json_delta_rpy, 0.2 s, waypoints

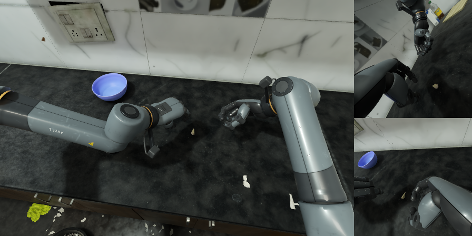R 564 -236 108, -47 67 -58, 85 16 -50, 6, tips 17 31 108, 25 62 109, 6 44 74, -13 40 67. L 556 -90 108, 36 -12 -93, -65 68 -34, 12, tips 17 -26 124, 25 -66 125, 6 -44 75, -13 -40 67. Camera 211 -139 584, 60 9 -80, 14 -99 -1

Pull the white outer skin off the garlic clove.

{"right": {"position": {"x": 7.5, "y": -10.4, "z": -2.0}, "rotation": {"roll": -1.0, "pitch": -5.6, "yaw": 4.0}, "thumb": {"thumb_x": 0.1, "thumb_y": -0.2, "thumb_z": -0.6}, "index": {"index_x": 0.0, "index_y": 0.8, "index_z": 0.6}, "middle": {"middle_x": 0.0, "middle_y": 0.1, "middle_z": -0.3}, "ring": {"ring_x": -0.2, "ring_y": -0.3, "ring_z": 0.4}}, "left": {"position": {"x": 4.8, "y": -15.1, "z": -12.7}, "rotation": {"roll": 6.9, "pitch": -5.4, "yaw": -3.3}, "thumb": {"thumb_x": -0.4, "thumb_y": 0.7, "thumb_z": 0.6}, "index": {"index_x": -0.1, "index_y": 0.6, "index_z": -0.2}, "middle": {"middle_x": 0.0, "middle_y": 0.0, "middle_z": 0.6}, "ring": {"ring_x": 0.0, "ring_y": -0.7, "ring_z": -0.4}}}
